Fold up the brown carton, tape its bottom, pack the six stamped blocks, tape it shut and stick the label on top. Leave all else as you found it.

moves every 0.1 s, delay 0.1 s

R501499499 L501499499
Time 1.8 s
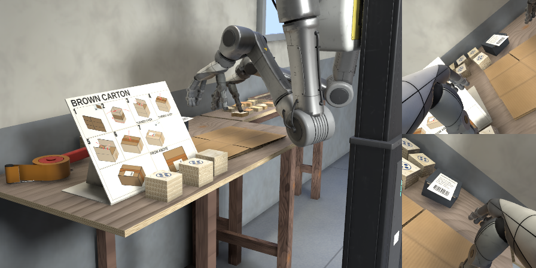C513 R527586744500600500419500559104t509490633i525612635m507613635r489613631e629563711 L510564644500600500581500441104t509510633i525388635m507387635r489387631e577567581

B495499499
B484498497
L502499498 B468496494
B455495491
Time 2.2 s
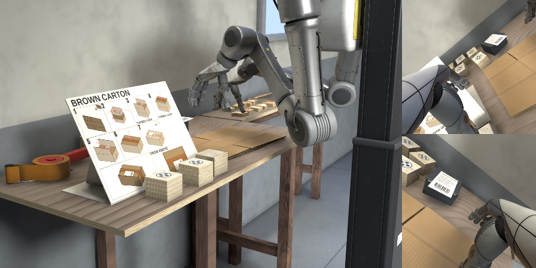C513 R531586743501600499420501560104t509490633i525612635m507613635r489613631e632563709 L513564643501600500580499440104t509510633i525388635m507387635r489387631e579567580

B446494489
B444493489
B447494489
B455495491
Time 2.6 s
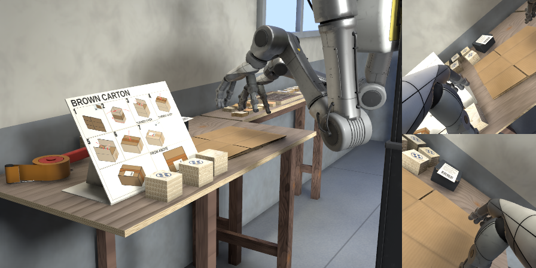C513 R556585733500600500422500562104t509490633i525612635m507613635r489613631e653563698 L536563634500600500578500438104t509510633i525388635m507387635r489387631e597567570

B467496493
B483498497
hold
hold
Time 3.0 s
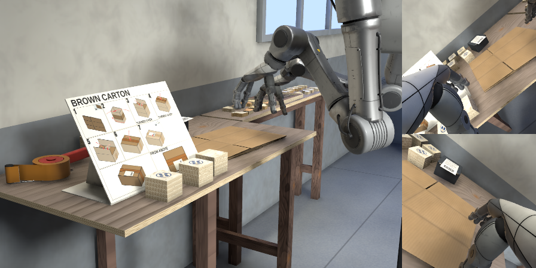C513 R568585728499600500423500563104t509490633i525612635m507613635r489613631e667563690 L546563629500600500577500437104t509510633i525388635m507387635r489387631e608567563

hold
hold
hold
R502498498
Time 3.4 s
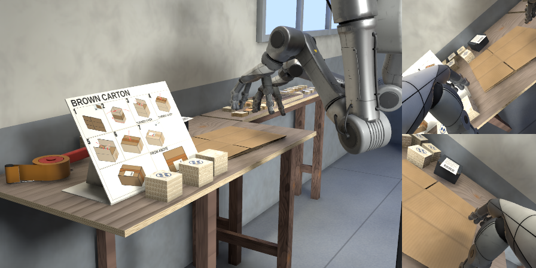C513 R567586729500600500423500563104t509490633i525612635m507613635r489613631e667563690 L545564630500600500577500437104t509510633i525388635m507387635r489387631e608567563

hold
hold
hold
L502499504501501500500
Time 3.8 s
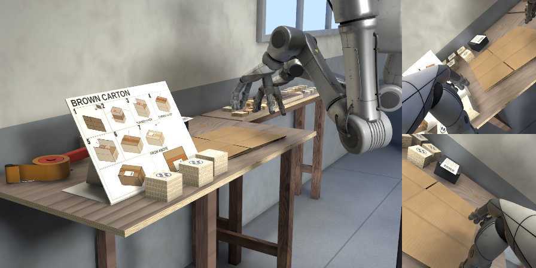C513 R567586729500600500423500563104t509490633i525612635m507613635r489613631e667563690 L545564630500600500577500437104t509510633i525388635m507387635r489387631e608567563

L503499515502503500500e488502502
L504500529503505500500e475503503
L506501541504508500500e464503505
L510503550504510500500e455502507
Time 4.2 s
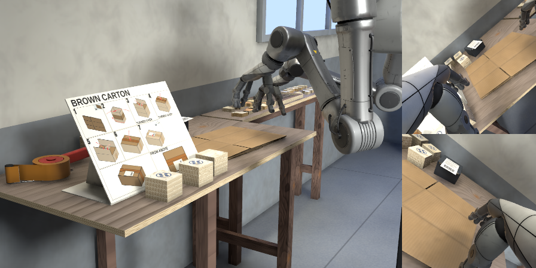C513 R567586728500600500423500563104t509490633i525612635m507613635r489613631e667563690 L546564639500600503574502433104t509510633i525388635m507387635r489387631e603568564

L515506555503511500500e445500509
L518511556502511499500e437496511
L517518553500510499500e430490514
L511526545497508500500e426483515
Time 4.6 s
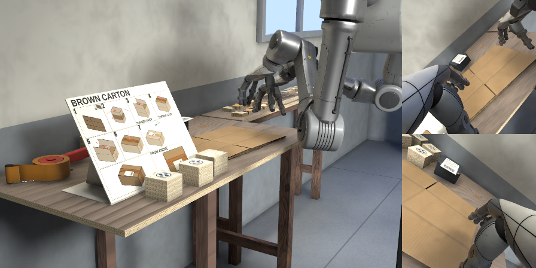C513 R567586729500600500423500563104t509490633i525612635m507613635r489613631e667563690 L552568662501600505563503422104t509510633i525388635m506387635r489387631e581568568

L502533536494505501500e423475516
L488538525493501502500e423468517
L471540515492497503500e425461517
L454537506491492505500e430455516
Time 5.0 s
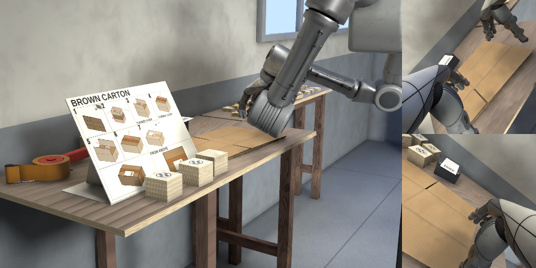C513 R567586729500600500423500563104t509490633i525612635m507613635r489613631e667563690 L550583676497600494559497419104t509510633i525388635m507387635r489387631e549558575

L438531498492488507500e437450515
R501499499 L428522492494486508500e445449512
L423511488495485509500e453451509
L424502486497484509500e462454508
